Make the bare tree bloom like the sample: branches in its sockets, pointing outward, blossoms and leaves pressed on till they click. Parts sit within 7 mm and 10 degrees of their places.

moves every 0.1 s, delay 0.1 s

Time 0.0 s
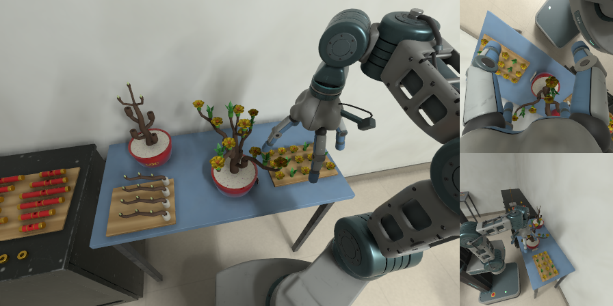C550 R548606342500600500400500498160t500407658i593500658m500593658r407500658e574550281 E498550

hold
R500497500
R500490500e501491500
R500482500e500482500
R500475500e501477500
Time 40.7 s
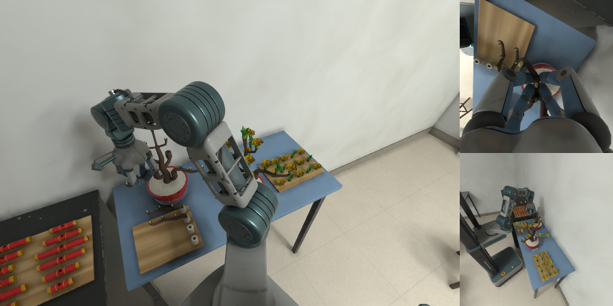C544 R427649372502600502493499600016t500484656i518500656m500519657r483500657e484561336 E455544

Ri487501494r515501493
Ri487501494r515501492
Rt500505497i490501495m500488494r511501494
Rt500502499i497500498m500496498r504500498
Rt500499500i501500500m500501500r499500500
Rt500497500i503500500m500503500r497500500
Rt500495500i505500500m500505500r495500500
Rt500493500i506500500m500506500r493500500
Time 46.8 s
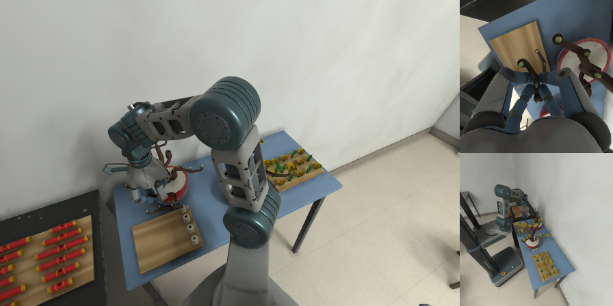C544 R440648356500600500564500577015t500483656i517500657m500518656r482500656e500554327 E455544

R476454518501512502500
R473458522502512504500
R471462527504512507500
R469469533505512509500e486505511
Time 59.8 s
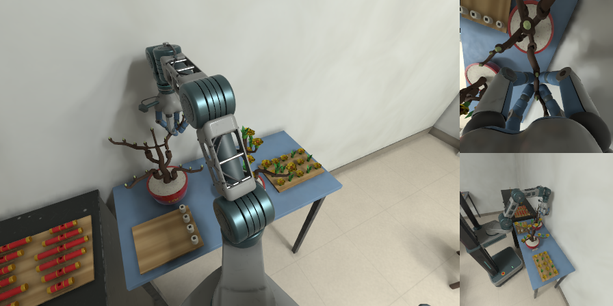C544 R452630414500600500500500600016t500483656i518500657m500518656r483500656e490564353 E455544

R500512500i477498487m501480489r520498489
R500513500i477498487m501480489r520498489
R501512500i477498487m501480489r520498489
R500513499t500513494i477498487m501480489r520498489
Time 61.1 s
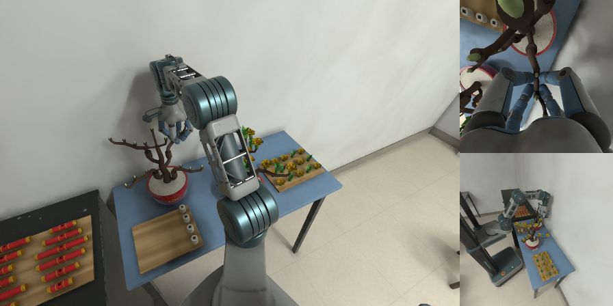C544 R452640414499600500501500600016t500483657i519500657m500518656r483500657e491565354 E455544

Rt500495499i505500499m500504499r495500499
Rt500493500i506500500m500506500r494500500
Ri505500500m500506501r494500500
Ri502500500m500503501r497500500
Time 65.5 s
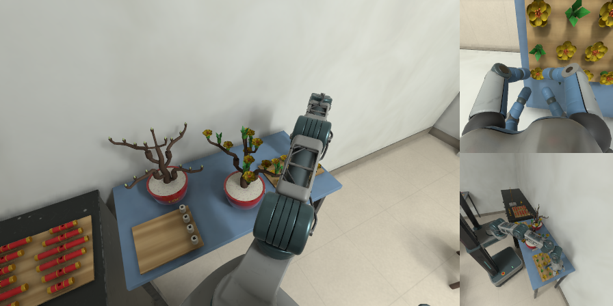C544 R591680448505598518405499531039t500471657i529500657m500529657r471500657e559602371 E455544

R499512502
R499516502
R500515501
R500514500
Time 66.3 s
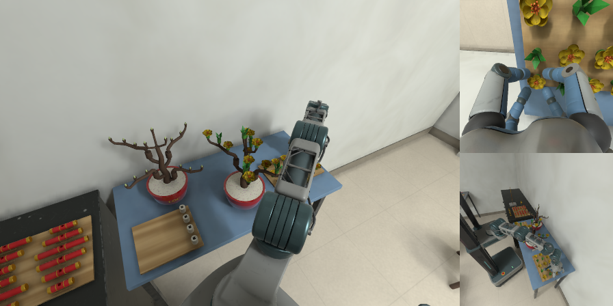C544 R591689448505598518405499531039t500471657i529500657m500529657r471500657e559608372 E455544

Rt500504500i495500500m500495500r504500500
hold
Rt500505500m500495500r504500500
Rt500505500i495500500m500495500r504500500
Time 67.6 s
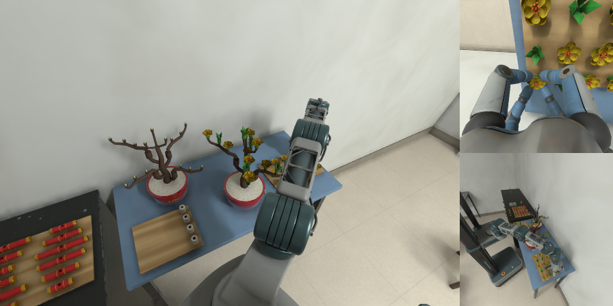C544 R590685448505598518405499531026t500477656i523500656m500522656r477500656e559606372 E455544

R477465489500496500500e491459487
R469461490499495500500
R465459491499494500500
R463459493499493500500
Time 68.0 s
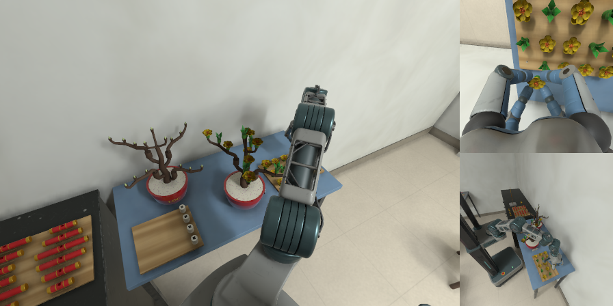C544 R580670444505598519403500526026t500477656i523500656m500522656r477500656e555589367 E455544

R462460494499493500500
R461461494499493501500
R459462493499492501500
R458464492499492500500
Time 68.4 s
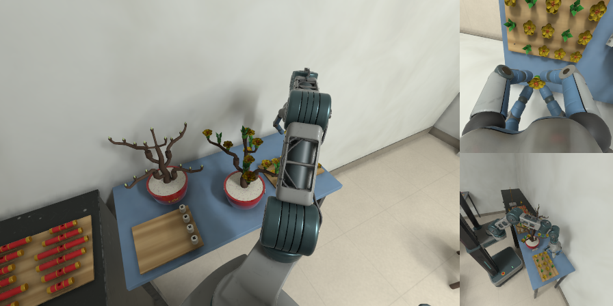C544 R564653441503598519401500516026t500477656i523500656m500522656r477500656e547576361 E455544

R457466490499492500500
R457468489499492500500
R457469487499492501500
R456470486499492501500e486487485
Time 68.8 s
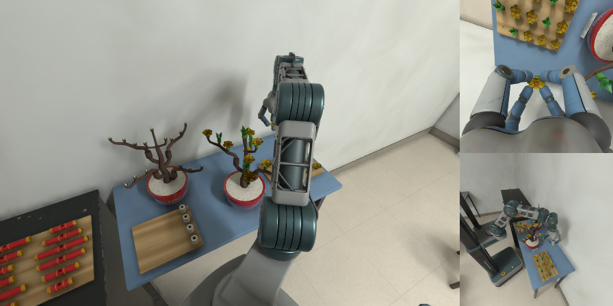C544 R546639437501598518400500504026t500477656i523500656m500522656r477500656e538568355 E455544

R454472485499491500500e486489485
R454473485499491500500
R454475484499492501500
R454476483500492501500
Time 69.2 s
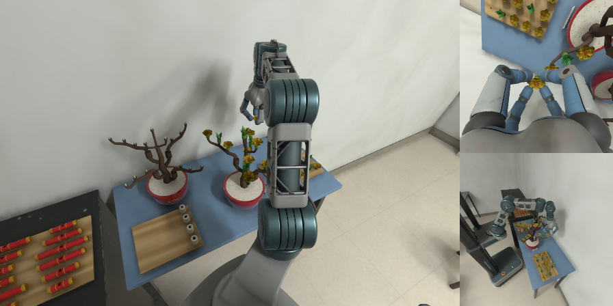C544 R526627431498598518400500491026t500477656i523500656m500522656r477500656e532562348 E455544

R454477481501491501500
R453478480502491501500
R453480480503491501500
R453482479503492501500
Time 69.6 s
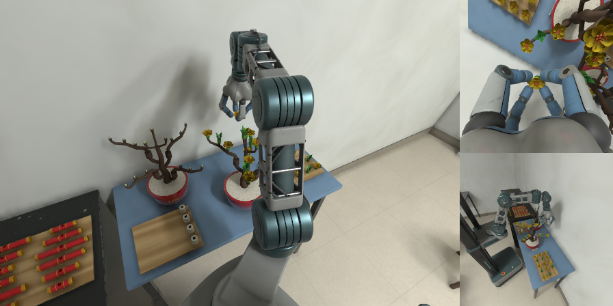C544 R507618423495598520402499479026t500477656i523500656m500522656r477500656e526558341 E455544

R452484478502492501500
R451487477501492501500
R452493475499492500500
R453499473498492500500
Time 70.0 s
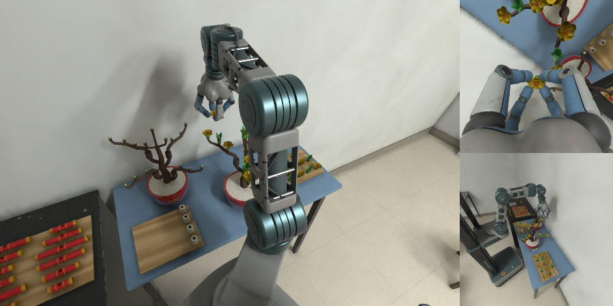C544 R486612414492597522405499468026t500477656i523500656m500522656r477500656e520555333 E455544

R456508471497492499500
R460517470496493498500
R468529471497493498500
R475538472499493500500e501500494
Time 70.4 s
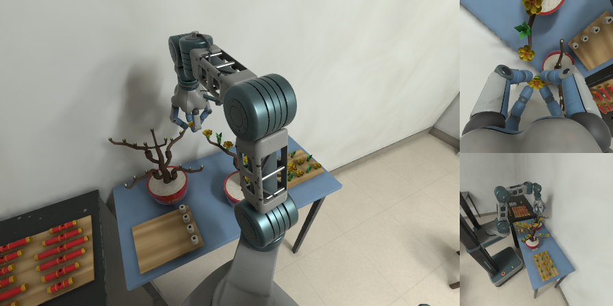C544 R468616401492598517410500457026t500477656i523500656m500522656r477500656e514554331 E455544

R480542474500494501500e503501495
R482542478500495501500e499501498
R483539486500496500500
R487532493500497500500
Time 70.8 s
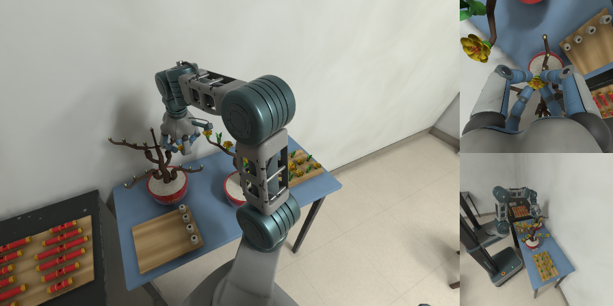C544 R459634391490598516413500450026t500477656i523500656m500522656r477500656e513554329 E455544

R494519498
hold
R500500500
hold
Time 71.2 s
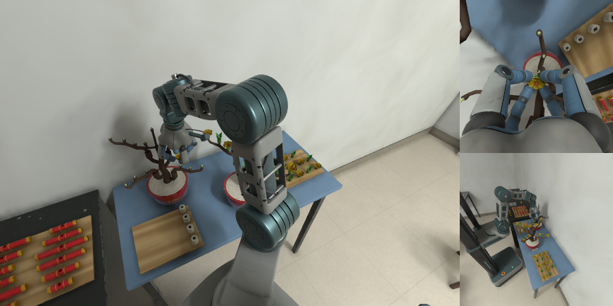C544 R457641390490598516414500448026t500477656i523500656m500522656r477500656e511555330 E455544

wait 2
R499504500
R499509499
R499512499
R500511500
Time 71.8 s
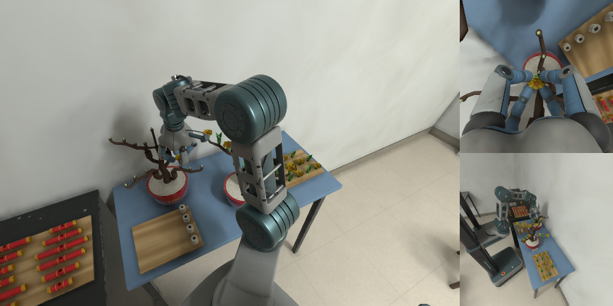C544 R456643390490598516414499448026t500477656i523500656m500522656r477500656e510555331 E455544

R501510500
R500509500
R500505500
hold
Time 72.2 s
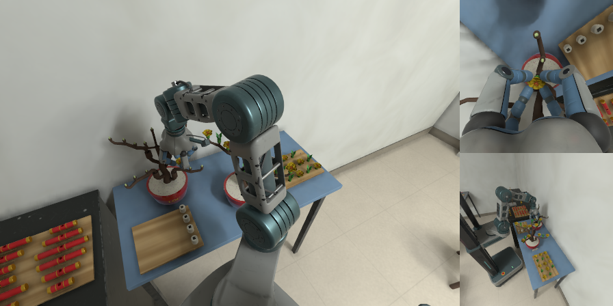C544 R456647390490598516414499448026t500477656i523500656m500522656r477500656e509555332 E455544

R500500500
hold
hold
R500502500
R500505500
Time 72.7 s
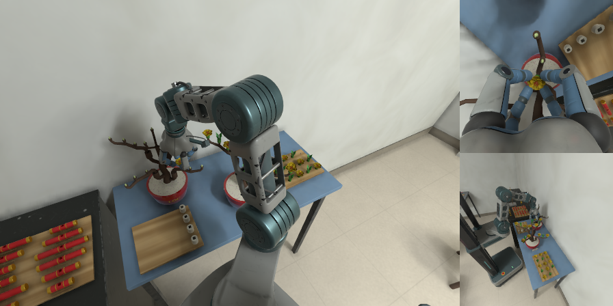C544 R456647390490598516414499448028t500476657i524500657m500523657r476500657e509555332 E455544

R500506500
R500506500
R499507500500500500500
R499505500
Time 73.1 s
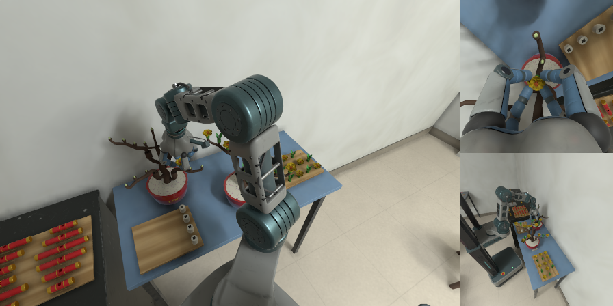C544 R456648391489598516414499449028t500476657i524500657m500523657r476500656e509555332 E455544

R499500500
R499496500
R500495500
Ri489499496r511499496
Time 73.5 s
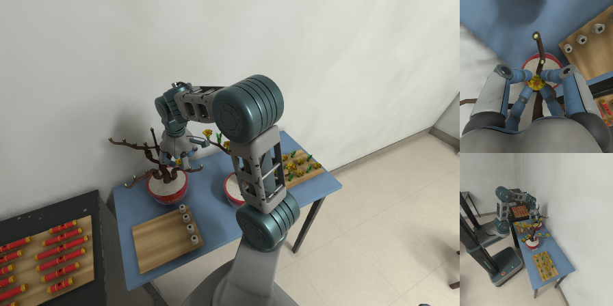C544 R456647390490598516414499448029t500476657i524500657m500524657r476500657e509555332 E455544

Ri489499496r511499496
Ri489499495r511499495
Ri489499495r511499495
R500502500i489499495r511499495
R500504500t500505499i492499497m500492497r508499497
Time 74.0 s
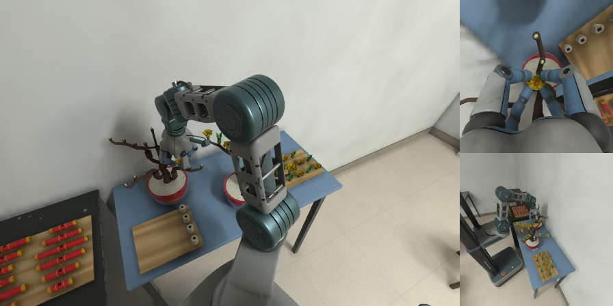C544 R457647390489598516414499448029t500476657i524500657m500524657r476500657e509555331 E455544

Rt500502499i497500499m500497499r503500499
Rt500499500i501500500m500501500r499500500
Rt500497500i503500500m500503500r497500500
Rt500497500i503500500m500503500r497500500
hold
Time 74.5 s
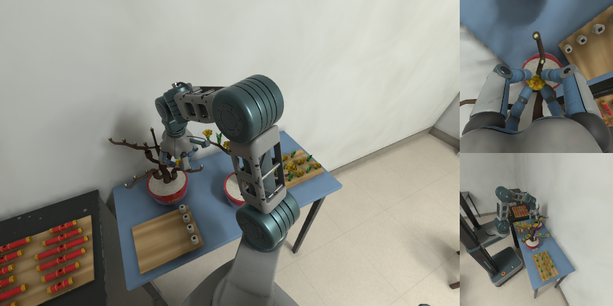C544 R457647390490598516414499448033t500474657i526500657m500526657r474500657e509555332 E455544

Ri502500500m500502500
Rt500498500i502500500m500502500r498500500
R499498500i502500500m500502500
R500488500m500502500
R501477500
